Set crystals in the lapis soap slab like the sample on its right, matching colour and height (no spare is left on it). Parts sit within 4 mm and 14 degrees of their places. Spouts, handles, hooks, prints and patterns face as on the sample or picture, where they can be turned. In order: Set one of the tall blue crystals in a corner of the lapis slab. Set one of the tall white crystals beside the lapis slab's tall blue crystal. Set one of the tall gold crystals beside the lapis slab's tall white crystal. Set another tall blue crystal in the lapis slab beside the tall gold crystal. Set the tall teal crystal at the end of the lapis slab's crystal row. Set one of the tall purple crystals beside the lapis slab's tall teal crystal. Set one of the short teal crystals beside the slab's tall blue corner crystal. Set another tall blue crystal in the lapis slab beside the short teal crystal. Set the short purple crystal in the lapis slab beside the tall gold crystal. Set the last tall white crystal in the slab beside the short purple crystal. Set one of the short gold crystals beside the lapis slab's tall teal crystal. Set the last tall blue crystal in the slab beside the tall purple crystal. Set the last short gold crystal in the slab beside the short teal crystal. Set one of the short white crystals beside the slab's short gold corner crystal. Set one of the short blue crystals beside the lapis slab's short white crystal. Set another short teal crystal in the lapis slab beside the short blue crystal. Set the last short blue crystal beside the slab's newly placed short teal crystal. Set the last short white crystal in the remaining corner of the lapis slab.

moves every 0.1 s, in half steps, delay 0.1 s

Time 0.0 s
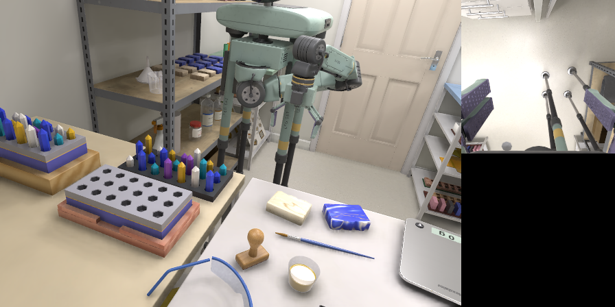C527 R558592475500600500410500543120e614560539

hold
B504500500
B516501500
B532502500
B547503500
B556503500
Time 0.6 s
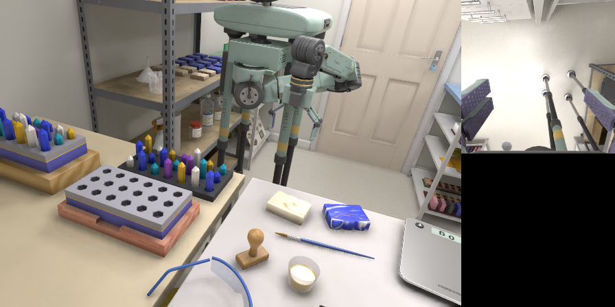C527 R555592468500600500410500543120e612560534

B561504500
B558504500
B552503500
B539502500
B526502500
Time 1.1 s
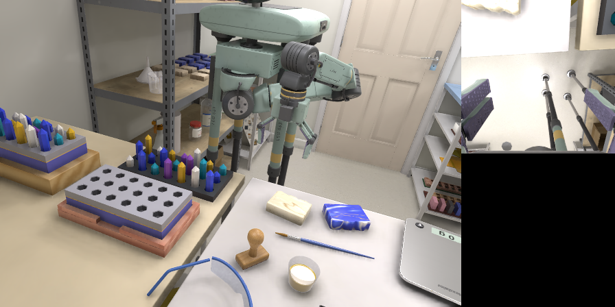C527 R544592440500600500410500543120e602560507

hold
hold
hold
hold
hold
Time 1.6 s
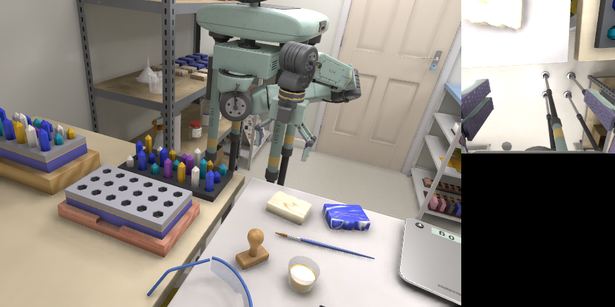C527 R543592437500600500410500543120e599560501

hold
hold
hold
R474484498498498500460
R444468496496496502460
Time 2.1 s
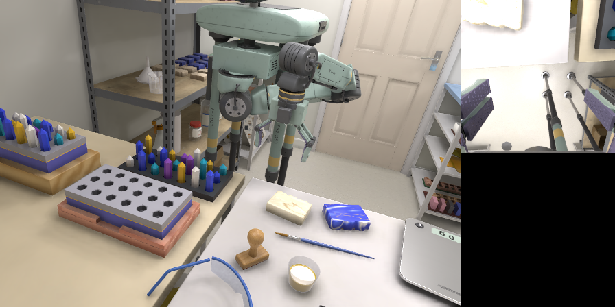C527 R543592437500600500409500542120e599560501

R414460494496496502460e474444454
R398464494496496502460e466438444
R390468494496496502460e462452424
R384472492496496504460e460474404
R382474492496496504460e452488388
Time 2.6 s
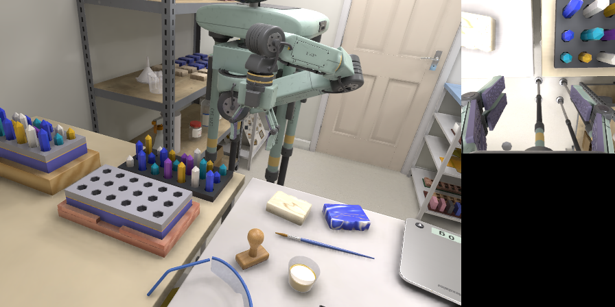C527 R519583435499600496408501539085e593548489

R384476492494498504460e444494386
R384478494494498504460e432498384
R386480492496496504462e424492394
R386480492496496502500e416474416
R386480492494496502500e412460436
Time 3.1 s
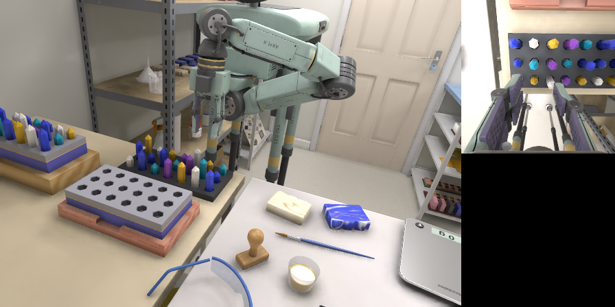C527 R489577433497600492407500536040e577545460

R386480494494496502500e406474434
R386480492494496504500e398494426
R384482492496496504500e392498432
R384484492494496504500e386498440
R384484492494496502500e384498452
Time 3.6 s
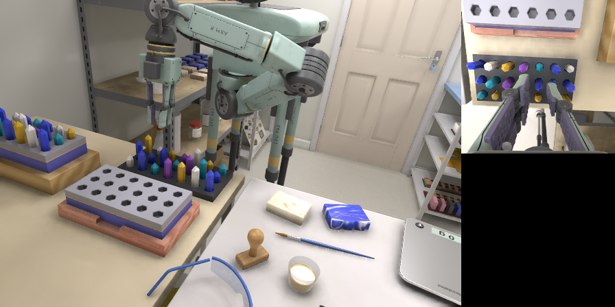C527 R459572431496599488405500532025e551539442

R386484492494496502500
R384484490494496504500e386492478
R384484492494496504500e384502480
R386488492494496502500e386500490
R384488492494496502500
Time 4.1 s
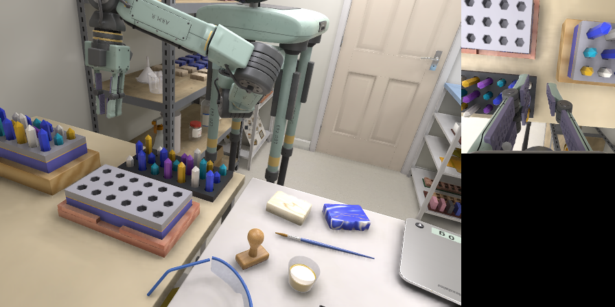C527 R429568429495599484404500529025e520538433

R386486490494498504500
R384488490494498504500
R382492490494496504500
R388494490492496502500
R412498492492496502500
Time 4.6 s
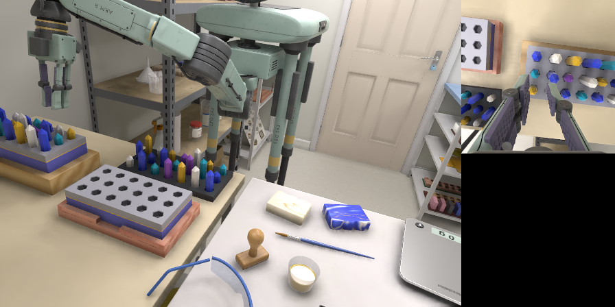C527 R399565427495598480403500525025e490536437

R440504492
R468506494496498504500
hold
hold
hold
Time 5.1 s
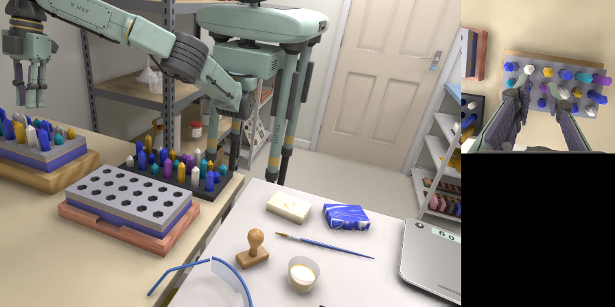C527 R388565426494597476403500524025e477537442

R530496502502488500500
R564494506506474498500
R594496512508466498500
R608504514510466498500e584508464
R616510514510466500500e594518460
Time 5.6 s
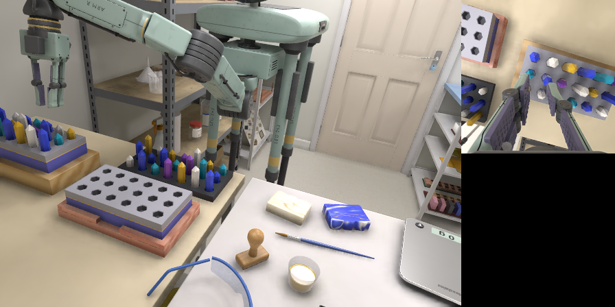C527 R402565428498598479400500506025e486535439

R616514514510466500500
R618516516510466500500
R616520516512466500500
R616524514512466500500
R612528514512466500500
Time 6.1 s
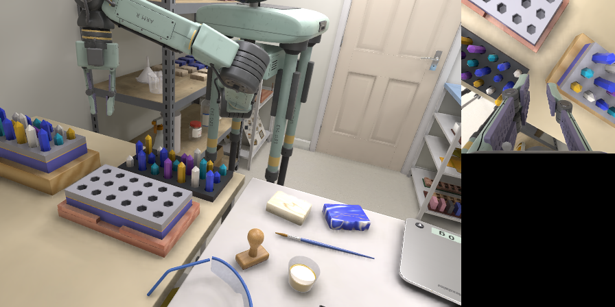C527 R431569432502599487403498477025e512538432

R610534516510466500500
R608542516510466502500
R600554514510466502500
R588564512510466502500
R560562508510466504500
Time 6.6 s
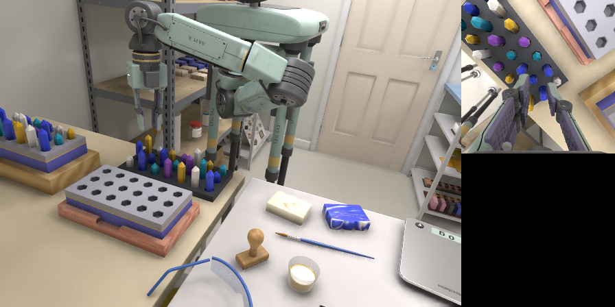C527 R458579436502600495414499449025e540544434

R532552506508468504500
R512528502506480502500
hold
hold
hold
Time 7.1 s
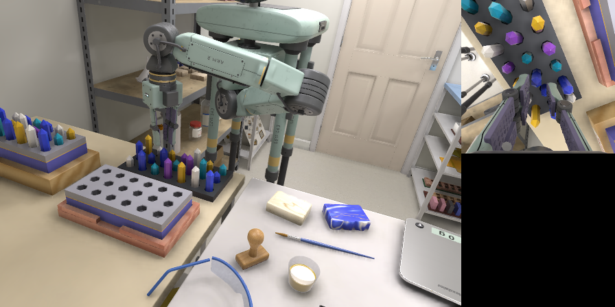C527 R464588437500600500424500434025e552550436

R500508502
R502520504
R502538504
R500550502
R500544500
R500528500500500500488
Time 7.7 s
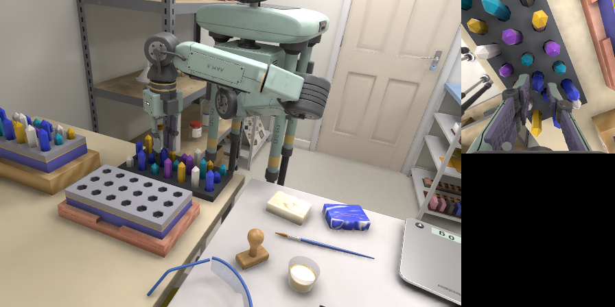C527 R464595438500600500424500435025e553553435

R500512500
R500506500
hold
hold
R500470500
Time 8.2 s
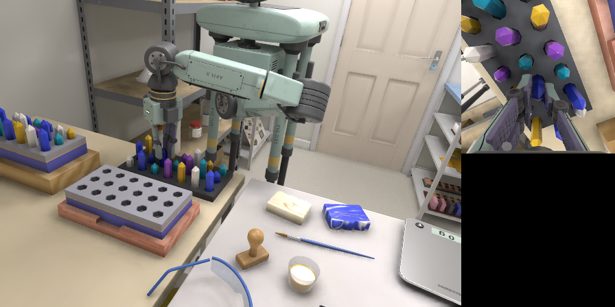C527 R464599438500600500424500435017e553555435

R500438496500498500495
R504414478500492500500
R506412454500484500500
R510426424500480500500
R512444404500480500500
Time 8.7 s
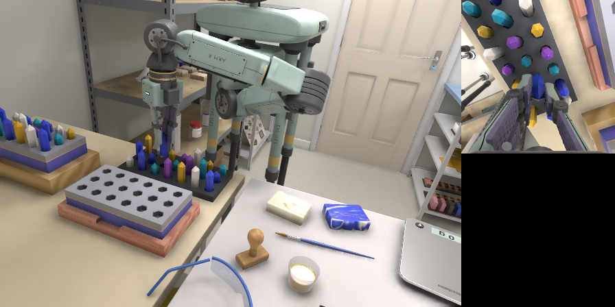C527 R465584433500600500428500431017e552549437

R514464392500480500500e488486502
R516476390498480498500
R516486388496480498500
R516492382498480500500
R514500384498480500500
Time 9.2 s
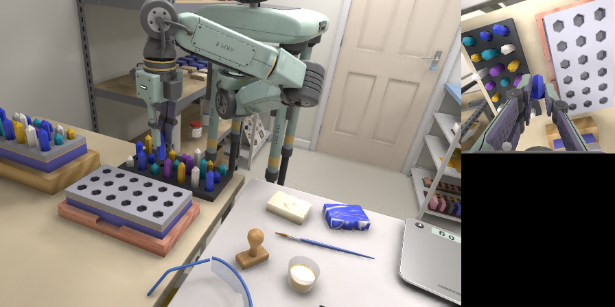C527 R469574407500600501442501419016e548545436

R516506384498480500500
R516514388496480500500
R516522390496480500500
R512530416498482498500
R506532448498486498500
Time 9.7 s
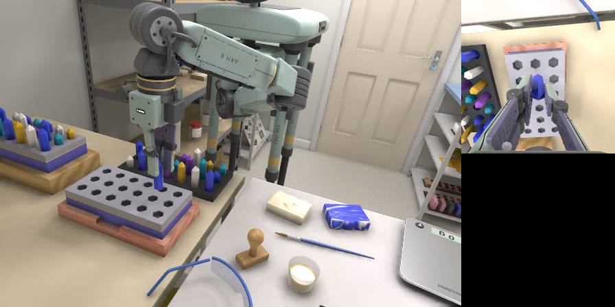C527 R473576378499600501457500410016e538548431

R502522476
hold
hold
hold
R500516500500498500500
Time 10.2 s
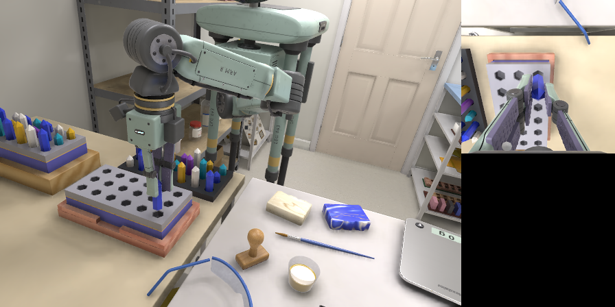C527 R474580372500600500462500407016e536550430

R500530500
R500534500
R500528500
R500518500
R500512500
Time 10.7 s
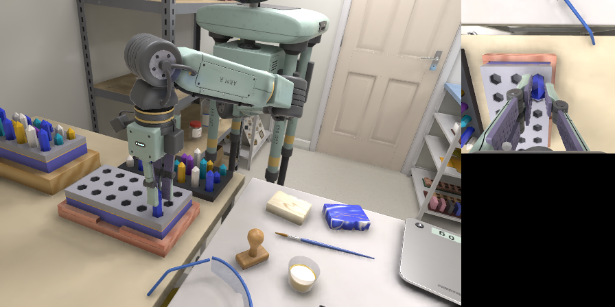C527 R474586372500600500463500407016e538552429

hold
hold
R500504498500500500510
R500504500500500500508
hold
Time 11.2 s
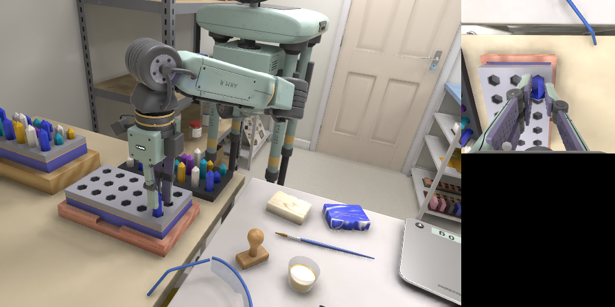C527 R474587372500600499463500407018e538553429

hold
hold
hold
R500472500
R502446502
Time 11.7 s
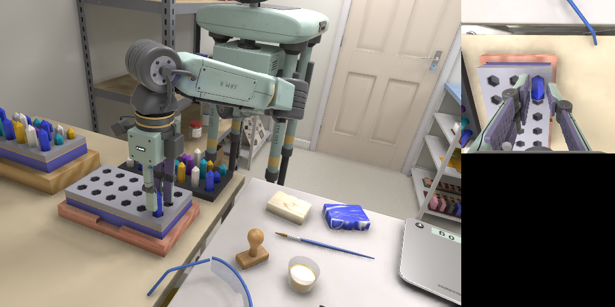C527 R474587372500600500463500407025e538553429

R506432520500506500500
R512442542500514500500
R520468566500518500500
R528496584500518500500
R532518592502520500500
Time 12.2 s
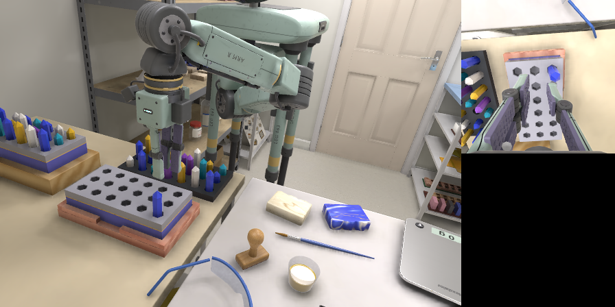C527 R477575381500600499455499411025e541547433

R530526594502520500500
R528532592502518500500
R528536592502518500500
R530542590504518500500
R526544582504518500500
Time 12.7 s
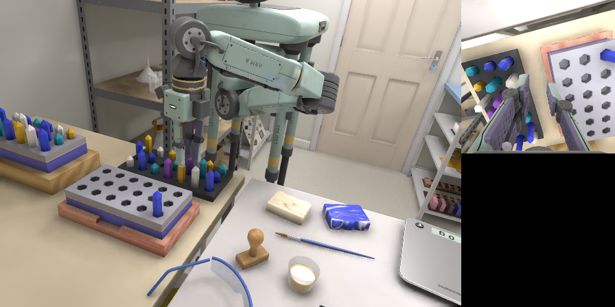C527 R484582405500600498440499420025e560551441

R520542562502516500500e542508530
R512534544502514500500e532490530
R506520522502510500500e516486520
hold
hold
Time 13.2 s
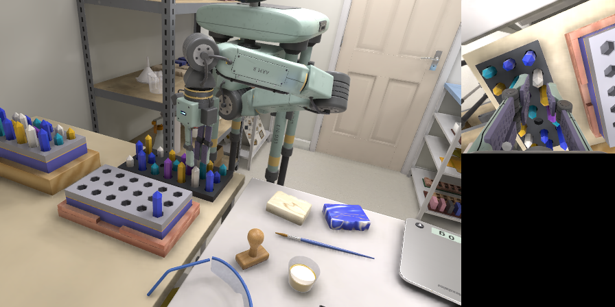C527 R488590417500600499431499427025e570552447

hold
R500526500
R500550498502502500500
R502550498
R500530498500502500488
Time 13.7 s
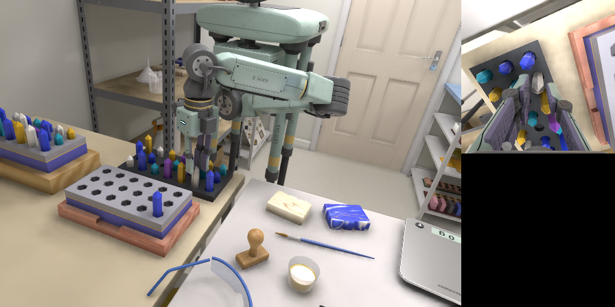C527 R488596417500600501431500428025e570555447

R500514500
hold
hold
R500474498500498500500
R498444494500496500495
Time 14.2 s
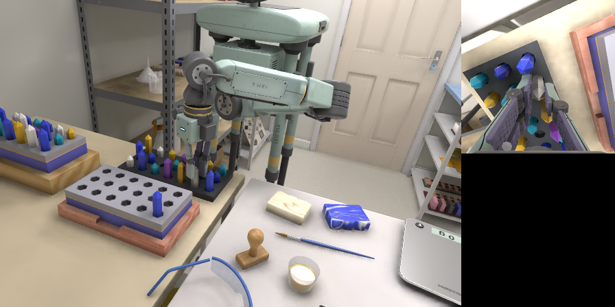C527 R488599417500600500430500428017e571557447

R484426470500490500500
R468430444500484500500
R454446420500480500500
R448464410500478500500
R448480404498478500500
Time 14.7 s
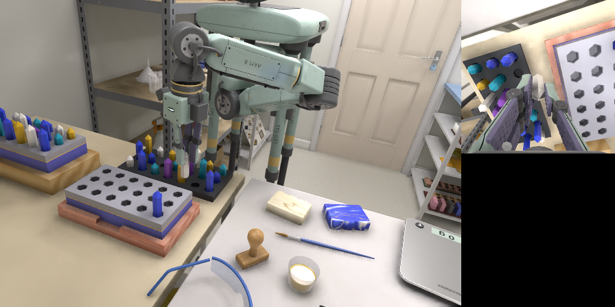C527 R481583404500600501439501420017e561548443

R446488402498478500500
R446496402496478500500
R446500404496478500500
R458508422496478500500
R472512448498480500500
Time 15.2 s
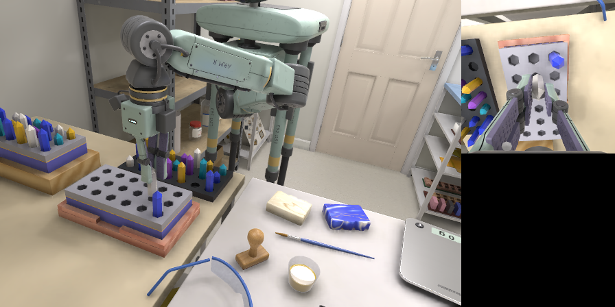C527 R468580380500600501456501410017e539546432

R486508472498486500500
hold
R500502498
hold
hold
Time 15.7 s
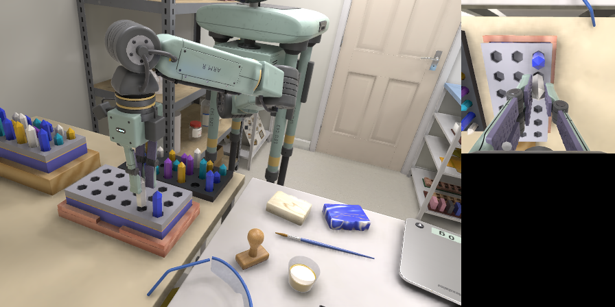C527 R465582375500600500463500407017e532547430

R500500500
R500504500
R500512500
R500520500
R500524500
R500522500500502500500
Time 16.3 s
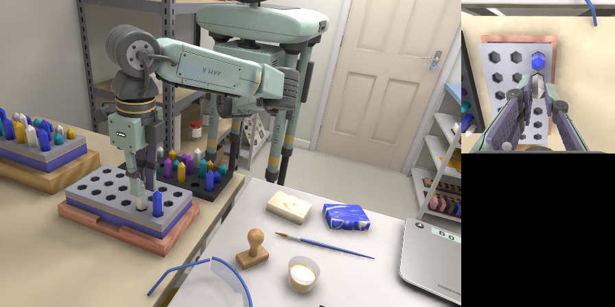C527 R465584375500600500463500407017e533548429

R500516500
R500508500500500500510
R500504500500500500507
hold
hold
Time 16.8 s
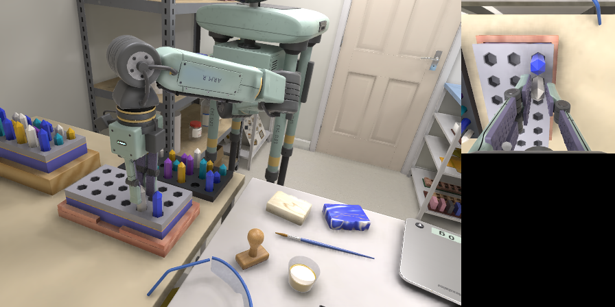C527 R465587375500600500462500407024e534550429

hold
hold
R500472500
R500444504500498500500
R506428524500494500500
R514436548500488500500
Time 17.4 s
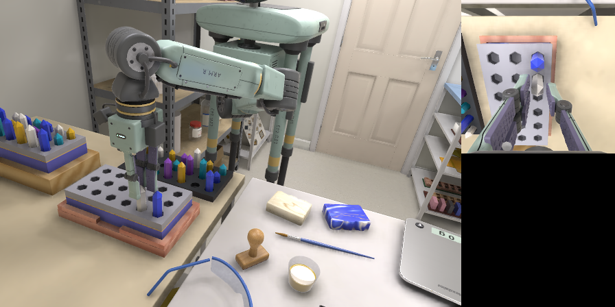C527 R465582375500600500463500407024e532547430

R524460572500484500500
R528488586500484500500
R528514592500484500500e574484538
R528526592502484500500
R528536594502484500500
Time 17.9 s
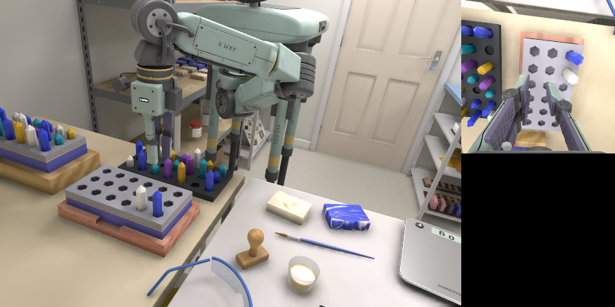C527 R471574393500600499474499403024e545541438

R528540588502484500500e562530516
R526548586502484500500e558540512
R524552580502484500500
R518546560504486500500
R512536538504488500500
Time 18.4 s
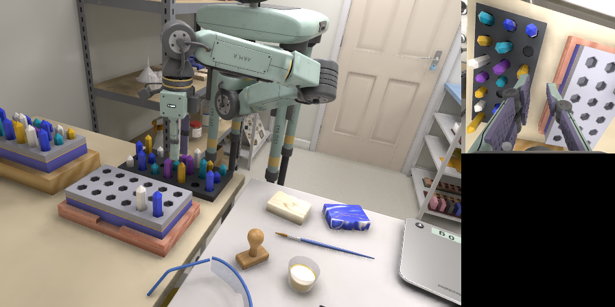C527 R477585415500600499488499401024e561545444

R506522516
R502508506
hold
hold
R500526500
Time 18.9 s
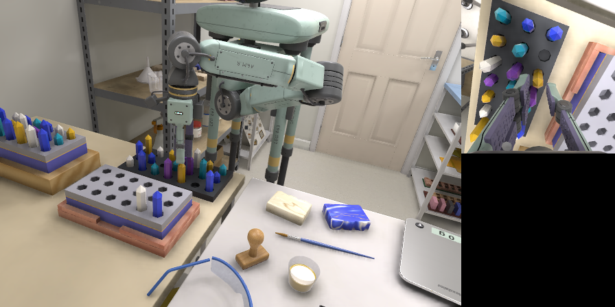C527 R479590420500600500494500400024e564546446

R498550502500498500500
R498550500
R500530500500498500489
R500514500
R500508500
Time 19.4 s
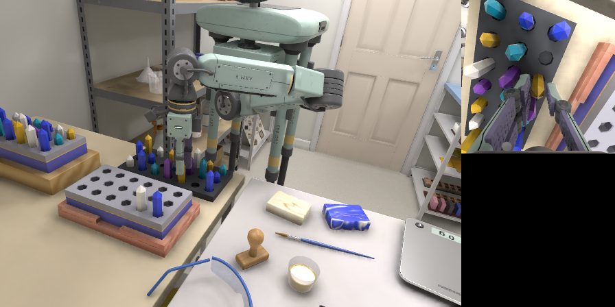C527 R479599421500600500495500400020e565550445

R500502500
hold
R500502500498500500495
hold
hold
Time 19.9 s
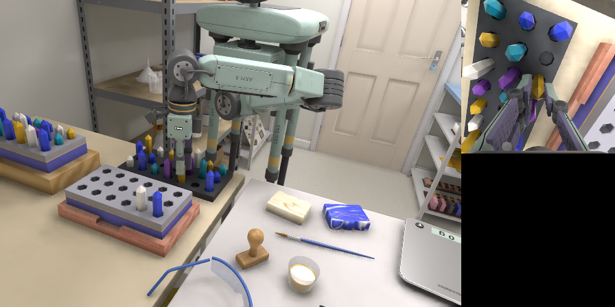C527 R479599421500600500495500400016e565550445

R500472498
R498442492500502500500
R484424470500508500500
R470432444500514500500
R456448420500518500500
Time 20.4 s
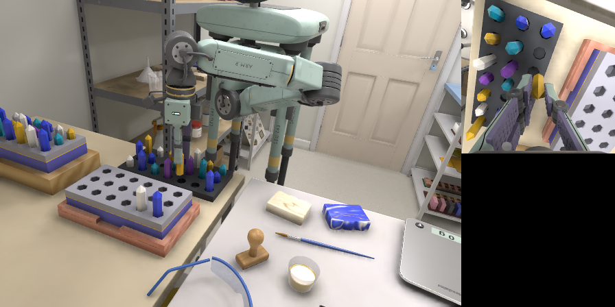C527 R477587417500600500491500400016e562546445

R450466410500518500500
R446478402500518500500
R446488400498518500500
R448496400496520500500
R448502404496520500500
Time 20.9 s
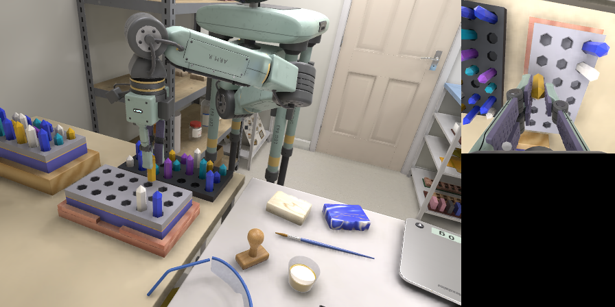C527 R464580393500600501476501403016e543546434

R458508422498518500500
R470512444498516500500
R486510470496512500500
hold
hold
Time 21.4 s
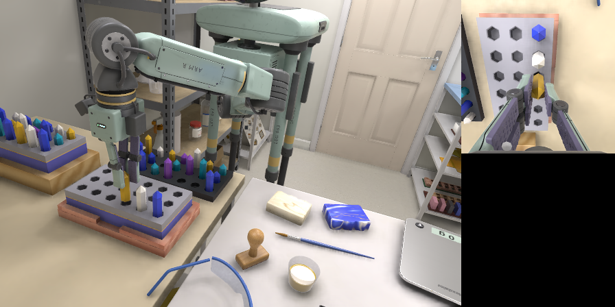C527 R456582378500600500463500407016e526549428

hold
R500506500
R500514502
R500524502500498500500
R500526500
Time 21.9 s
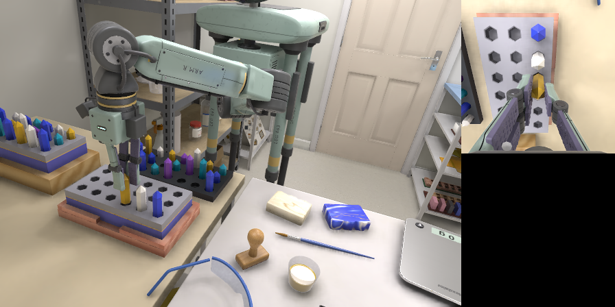C527 R456584379500600500463500407016e527549428

R500520500
R500512500502500500510
R500504500500500500508
hold
hold
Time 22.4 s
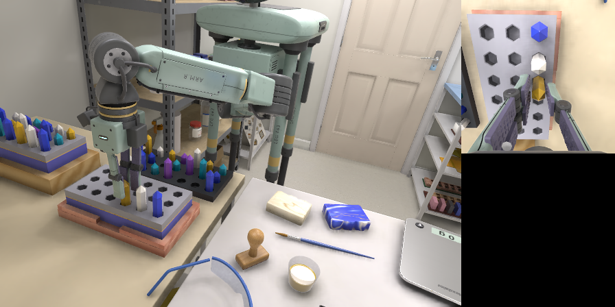C527 R456587379500600500464500407025e528551427

R500500500
hold
hold
R500470500
R498442504500502500500
R496430528500506500500
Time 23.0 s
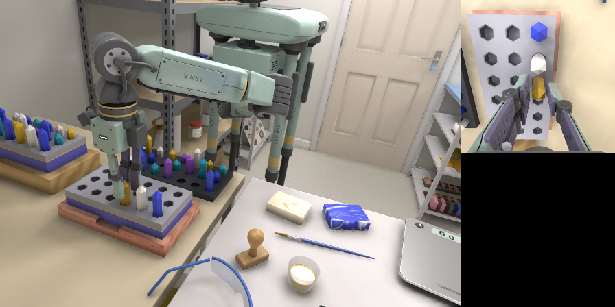C527 R457586379500600500464500407025e528550428

R496442554500508500500
R494470580500510500500
R492498598502510500500
R490520606502510500500
R490526606502510500500
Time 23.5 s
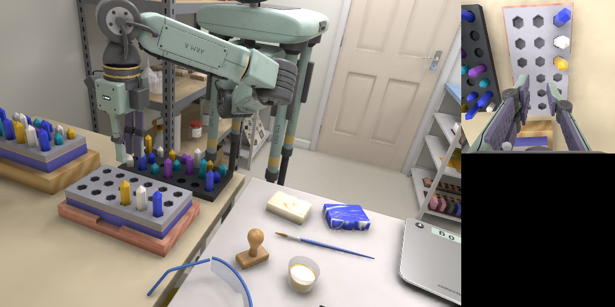C527 R455575394500600499457499410025e531544431

R490532604502512500500
R490536602502512500500
R490540602502512500500
R490542596502510500500e514502502
R492540574502510500500
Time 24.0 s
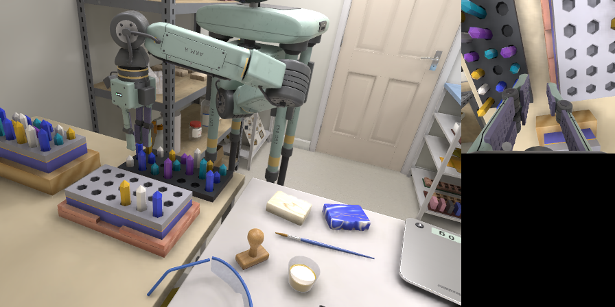C527 R452583420500600499448499414025e539545433

R494534548502508502500
R498522522
R500510508502502500500
hold
hold
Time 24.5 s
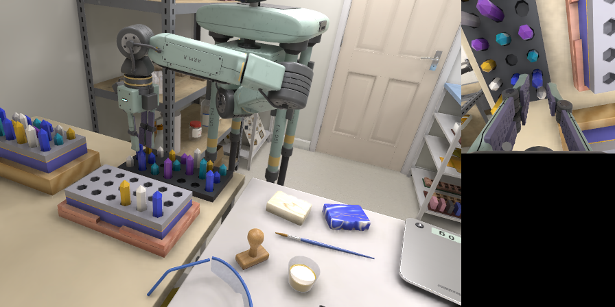C527 R451590431500600499444499417025e540546433

R500526500
R500548502
R500550502502502500500
R500530500500502500488
R500514500
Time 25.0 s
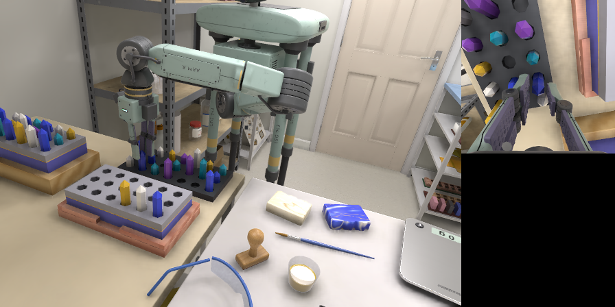C527 R451597432500600500443500418025e540549431

R500506500
hold
hold
hold
R500502498500500500495
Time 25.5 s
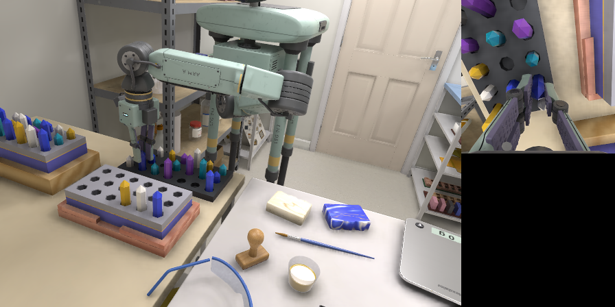C527 R451599432500600500443500418017e541550431

hold
hold
R500470500
R498440494500498500500
R496422464500494500500
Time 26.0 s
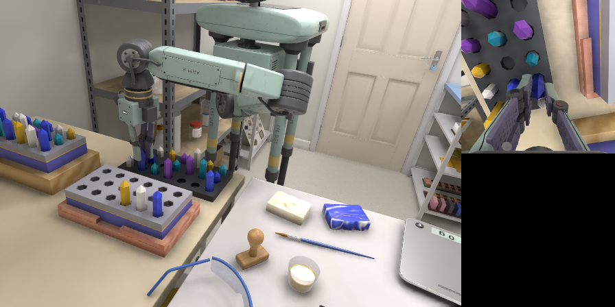C527 R451595432500600500443500418016e541550431

R496432430500490500500
R494450402500488500500
R492466392500486500500
R490478386498486500500
R490486384498488500500
